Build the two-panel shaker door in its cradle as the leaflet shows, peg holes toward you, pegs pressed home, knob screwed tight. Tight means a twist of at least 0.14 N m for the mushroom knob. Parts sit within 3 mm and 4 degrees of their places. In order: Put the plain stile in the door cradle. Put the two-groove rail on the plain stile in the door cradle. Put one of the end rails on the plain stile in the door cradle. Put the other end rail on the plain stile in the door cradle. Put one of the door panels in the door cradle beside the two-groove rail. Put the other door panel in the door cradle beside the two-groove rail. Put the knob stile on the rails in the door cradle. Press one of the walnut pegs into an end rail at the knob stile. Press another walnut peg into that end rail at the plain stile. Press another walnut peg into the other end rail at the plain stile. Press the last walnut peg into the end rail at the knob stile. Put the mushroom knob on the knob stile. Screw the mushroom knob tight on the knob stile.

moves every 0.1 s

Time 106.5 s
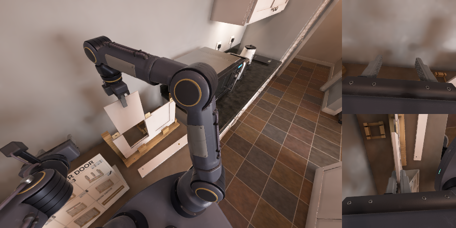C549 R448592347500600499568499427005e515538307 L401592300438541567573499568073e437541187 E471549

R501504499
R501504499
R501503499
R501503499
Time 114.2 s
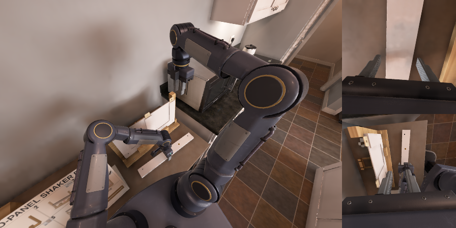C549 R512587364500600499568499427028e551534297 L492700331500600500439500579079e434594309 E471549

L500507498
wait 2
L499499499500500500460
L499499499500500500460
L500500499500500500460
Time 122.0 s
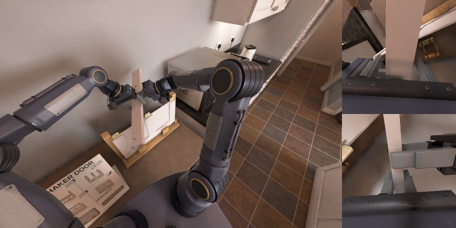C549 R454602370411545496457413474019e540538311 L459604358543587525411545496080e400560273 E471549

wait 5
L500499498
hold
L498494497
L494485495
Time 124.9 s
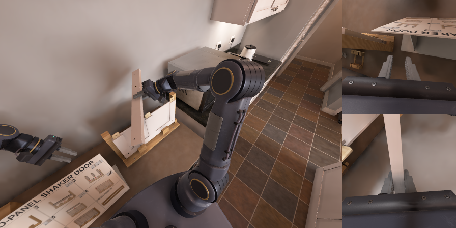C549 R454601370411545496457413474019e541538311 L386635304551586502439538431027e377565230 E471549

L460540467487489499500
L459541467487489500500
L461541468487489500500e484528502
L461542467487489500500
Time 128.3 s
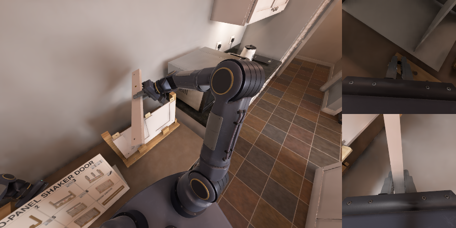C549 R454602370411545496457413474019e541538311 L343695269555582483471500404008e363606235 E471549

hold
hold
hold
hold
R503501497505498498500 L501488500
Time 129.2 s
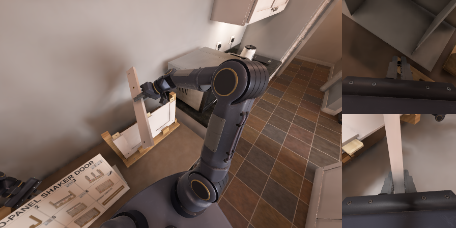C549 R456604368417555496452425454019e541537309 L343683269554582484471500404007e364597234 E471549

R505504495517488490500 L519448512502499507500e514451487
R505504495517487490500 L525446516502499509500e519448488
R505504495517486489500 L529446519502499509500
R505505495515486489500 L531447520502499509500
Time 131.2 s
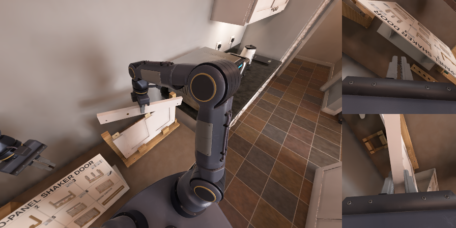C549 R462615359486599499547506412019e526537308 L376628290524597493475499403007e392549226 E471549

R504504499503480489500
R503505499502482490500
R502505500501486492500
R502504500500491495500
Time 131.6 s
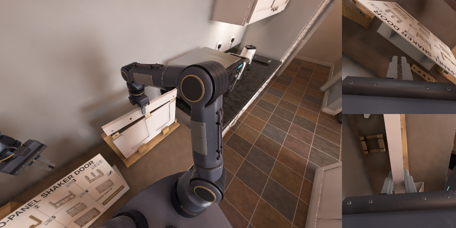C549 R463618360500600500567500426019e521538310 L376628290524597493475499403007e393549226 E471549

hold
hold
R501498499
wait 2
R502498500
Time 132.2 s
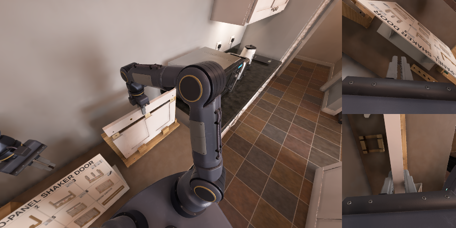C549 R463618359500600499568499427019e520539310 L376628290524597493475499403007e393549226 E471549

hold
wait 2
R502499499
hold
R503500499
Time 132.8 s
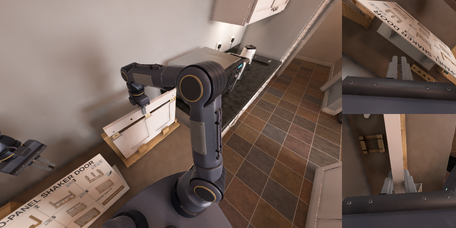C549 R463618360500600499568499427019e520539310 L376628290524597493475499403007e393549226 E471549

R503502499
R502504499501499500500
R501504499
R501503499
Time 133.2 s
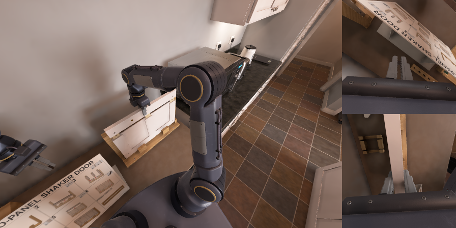C549 R463620359500600500569500427019e520539310 L376628290524597493475499403007e393549226 E471549

R502503499
R502504499
R501503500
R501504500
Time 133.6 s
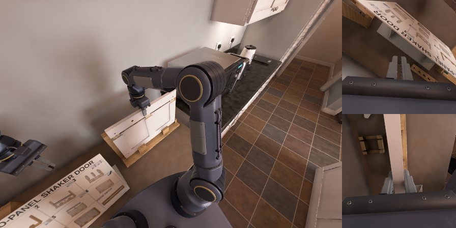C549 R463621360500600501569500427019e520539310 L376628290524597493475499403007e392549226 E471549

hold
R501500500500500500500
R502500499
hold
R502500499
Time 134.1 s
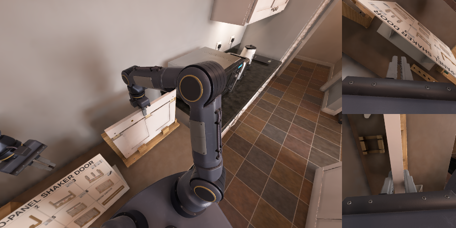C549 R463621360500600501569500427019e520539310 L376628290524597493475499403007e392549226 E471549

hold
hold
R502497499499500500500
R502495499
R501492500
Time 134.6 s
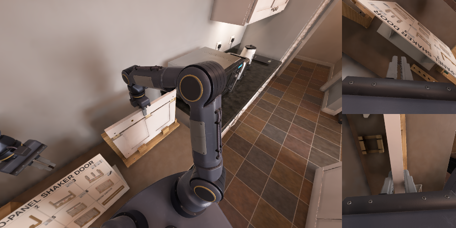C549 R464620359500600500569499427019e520539310 L376628290524597493475499403007e393549226 E471549

R501492499
R501493499
hold
hold
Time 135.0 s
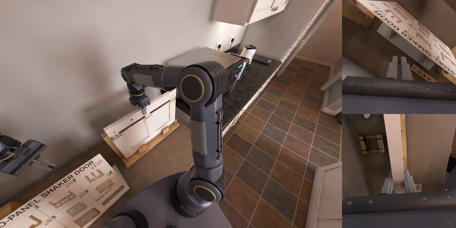C549 R464618359500600500569499427019e521539310 L376628290524597493475499403007e393549226 E471549

hold
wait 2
R502500499
R502501499
R502502499
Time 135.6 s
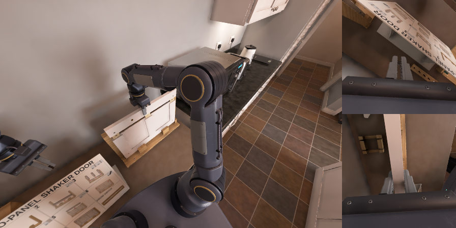C549 R464619359500600500569499427019e521539310 L376628290524597493475499403007e393549226 E471549

R501503500
R501503500
R501503499
R502503499
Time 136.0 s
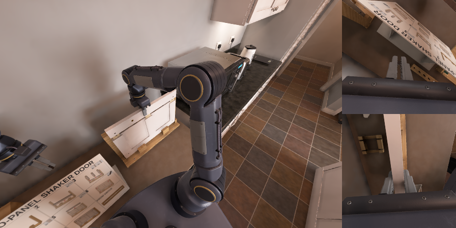C549 R464621359500600500569500427019e521539310 L376628290524597493475499403007e393549226 E471549

R502504499
R502505499500501500500
hold
R501500500500500500500
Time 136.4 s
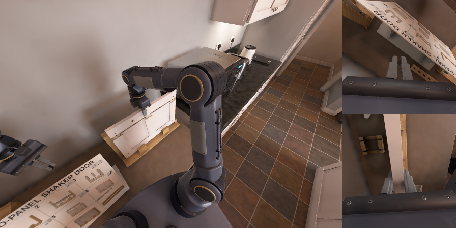C549 R464621360500600501569500427019e520539311 L375628291524597493475499403007e392549226 E471549

hold
hold
hold
R502500499
hold
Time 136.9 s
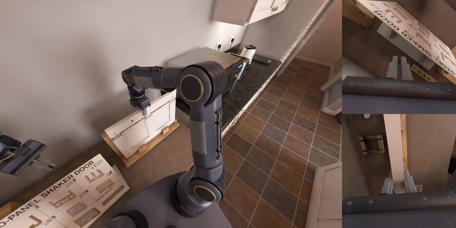C549 R464621360500600501569500427019e520539310 L376628290524597493475499403007e392549226 E471549

R502498499
R502496499
R502493499
R501492499
R501493499
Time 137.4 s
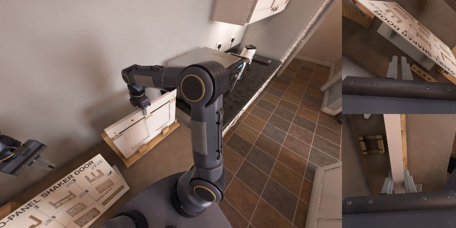C549 R464619359500600500569500427019e521538310 L376628290524597493475499403007e393549226 E471549

hold
R501497500
hold
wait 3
R501499500
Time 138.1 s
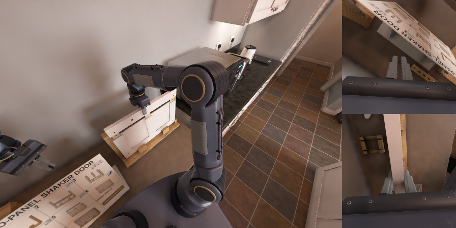C549 R464618359500600500569500427019e521538310 L376628290524597493475499403007e393549226 E471549

R500500501500501500500
R500501501
R500503501
R501504500
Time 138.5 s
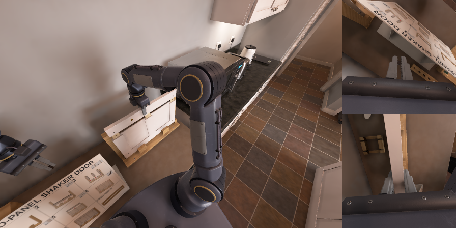C549 R463620360500600500568500427019e520539310 L376628290524597493475499403007e393549226 E471549

R501504500
R501504499
R501504499
R501503499
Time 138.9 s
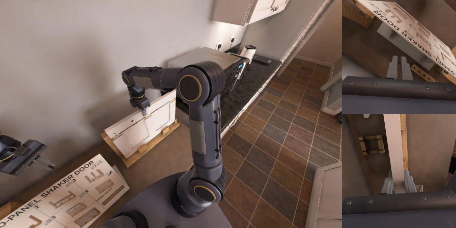C549 R463622360500600500568500427019e520539311 L376628290524597493475499403007e393549226 E471549

R501502500
hold
hold
R502499500501500500500
hold
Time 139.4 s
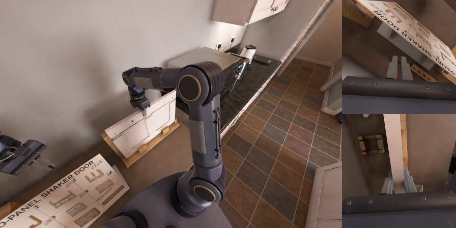C549 R463623360500600500568500427019e520539311 L376628290524597493475499403007e392549226 E471549

hold
hold
R501499499
R501501499
R501502499
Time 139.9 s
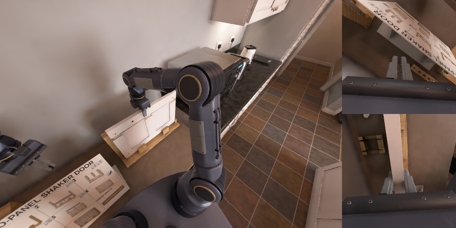C549 R463623360500600500568500427019e520539311 L376628290524597493475499403007e392549226 E471549

R501503500
R501504500
R501504500
R501504500
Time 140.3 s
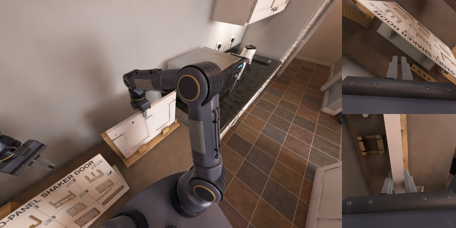C549 R463625360500600500568500427019e519540312 L376628290524597493475499403007e392549226 E471549

R501504500
R501504500
R501504500
R501504500
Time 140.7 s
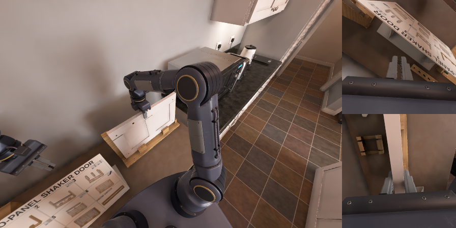C549 R463627360500600500568500427019e519540312 L375628290524597493475499403007e392549226 E471549

R501503500
R501502500
R501502500
R501502500
hold
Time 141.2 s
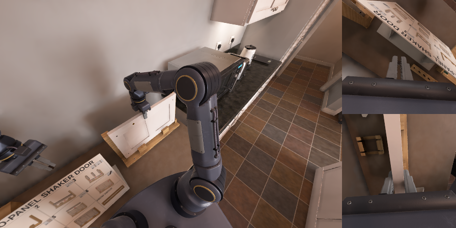C549 R463628360501600501568500427019e518540313 L375628291524597493475499403007e392549226 E471549

hold
R502501500499500500523
R503500500
R503499500
hold
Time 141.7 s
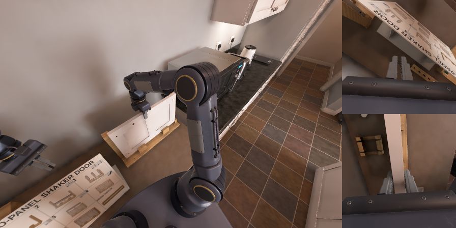C549 R463628360501600500568499427030e518540313 L376628291524597493475499403007e392549226 E471549

hold
hold
hold
R501497499 L504499500
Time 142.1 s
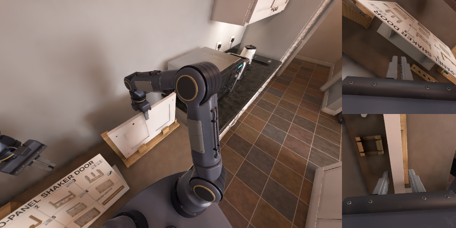C549 R463628360501600500568499427042e519540313 L376628290524597493475499403007e393549226 E471549

R501489499 L517497502
R501479499 L533494506
R502469499 L550490510
R502462500501501500500 L561488514
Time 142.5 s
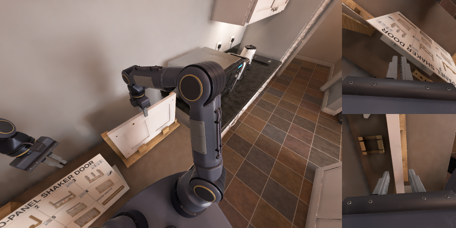C549 R464619360501600500568499427042e520539311 L390625293524597493475499403007e397546226 E471549

R503454501504502501500 L566488518502500501500
R504446502507503503500 L566489521505501502500e512492503
R507439503510504505500 L564490523509501504500
R510435504512505506500 L562491526513502506500
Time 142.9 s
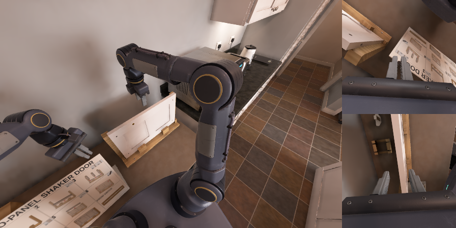C549 R465596361496599511565511424042e527536305 L416621302519598500473506404007e403542226 E471549

R512434505513505506500 L561493530515502508500
R513434506513505506500 L560494533516503509500
R512441505512505506500 L557495535516503509500
R510448505510504505500 L555496537517503510500e501502534
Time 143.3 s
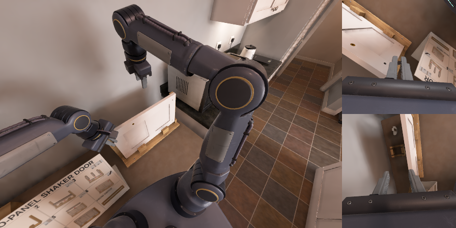C549 R469573363490596527558528424042e535533299 L437619314509598518469520407007e406540232 E471549

R508459503507503503500 L555497539517502510500
R505472502504501502500 L554498541516502510500
R503485501 L553499543516502511500
L552501544516503511500e530506557
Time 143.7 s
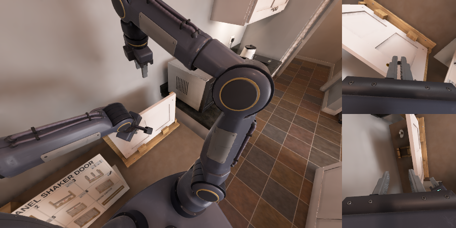C549 R472560365487593534555535424042e536533298 L459619330495592539462535414007e411541252 E471549

L552502545516503512500e538509558
L549503545515502512500e544511554
L548504547515501512500e551514550
L547505548515501512500e555518545
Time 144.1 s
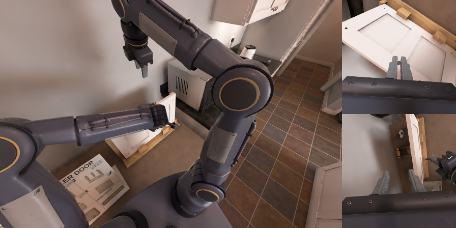C549 R472560365487593534555535424042e536533298 L480621348483580557453544424007e429545274 E471549

L546507549515502513500e559522540
L544507549515502513500e561527535
L543509550515501514500e563533532
L541510550515500513500e562539528
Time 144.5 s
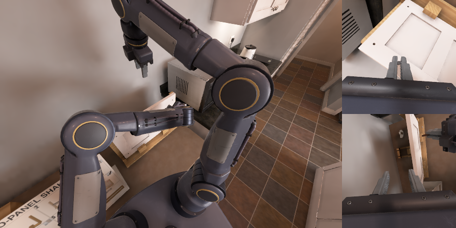C549 R472560365487593534555535424042e536533298 L499624368471563572443549434007e454556289 E471549

L536511547512500511500
L531511544509501508500
L522509535505501505500
L512506524
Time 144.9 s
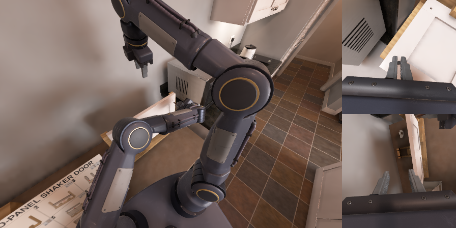C549 R471561364487593534555535424042e535533298 L512629386464550579437549440007e473572295 E471549

L504503513
L501501505501500500500
hold
hold
hold
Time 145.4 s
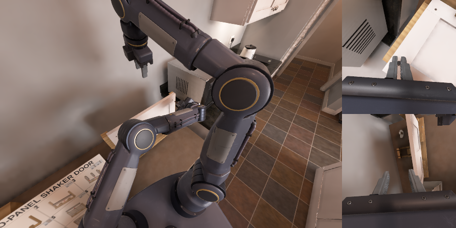C549 R471561364487593534555535424042e535533298 L514630389465550579437550441007e475575297 E471549

hold
R499500498 L498499498
R498500497 L497499498
hold
hold
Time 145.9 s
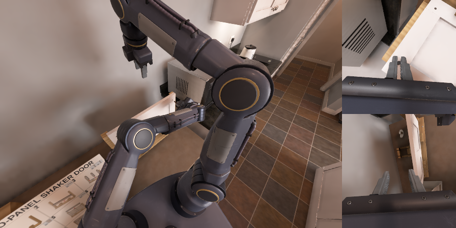C549 R471561364487593534555535424042e535533298 L513630389465550579437550441007e475575297 E471549

hold
L498500501
L495500504
L493500505
L494499505
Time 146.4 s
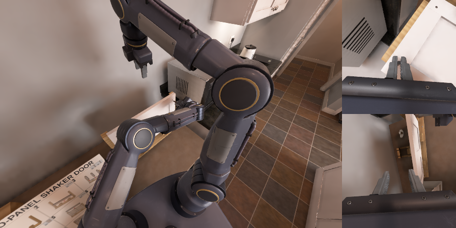C549 R471561364487593534555535424042e535533298 L511630390465550579437550441007e474576297 E471549

L496499503
hold
hold
hold
L499498499
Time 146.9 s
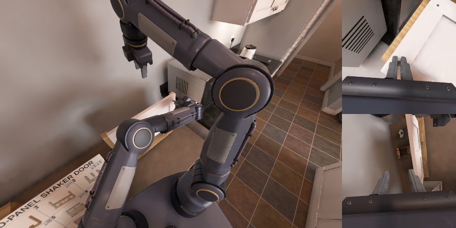C549 R471561364487593534555535424042e535533298 L511630391465550579437550441007e474576298 E471549

L498498499
L497498500
L496498502
L495498503
